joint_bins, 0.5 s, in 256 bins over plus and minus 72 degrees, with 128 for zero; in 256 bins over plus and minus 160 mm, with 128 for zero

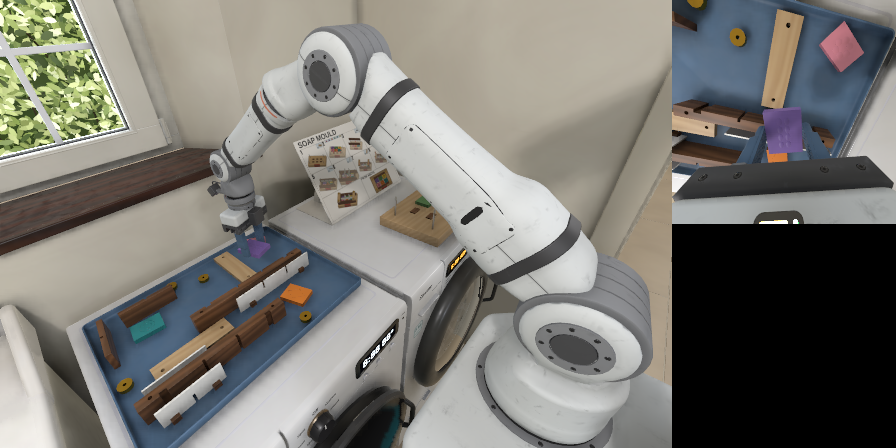R joints -6 47 79 0 54 -13, 695 73 965, -1 0 -100, 34 -94 -1, 49. Torso joints 559. Base. Camera 78 351 1424, 61 -57 -54, -71 -70 -7

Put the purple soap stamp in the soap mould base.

147 118 144 128 122 81 92 128 128 128 128
